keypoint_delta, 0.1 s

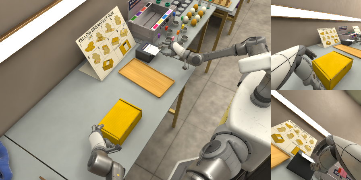R 179 1069 1177, -69 57 45, -48 -82 31, 33, tips 15 26 134, 25 76 136, 7 76 135, -11 43 72. L -129 1031 538, 31 82 49, 63 21 -75, 99, tips 9 7 134, 26 -108 136, 7 -108 136, -11 -43 71. Base. Camera 1969, 0 78 62, 100 0 0

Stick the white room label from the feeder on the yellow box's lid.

R501497493503504499499497502t500499500i500500500m500499500r500500500 L500500500497499503503501496t500500500m500500500r500500500 B500500500
